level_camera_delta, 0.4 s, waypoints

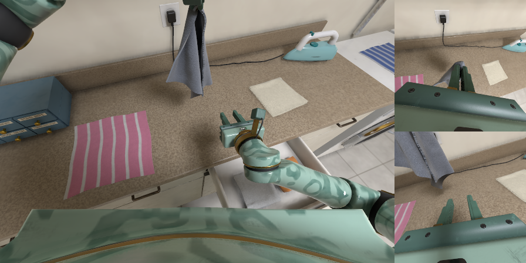R 104 409 316, -19 34 92, 98 -2 21, 32. L -1 139 414, 6 71 70, 100 0 -8, 6. Base. Head 0 58. Camera 1461, 0 85 53, 100 0 0

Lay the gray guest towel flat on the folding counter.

R436488521530503508500 L500500500500500500501 B500500500
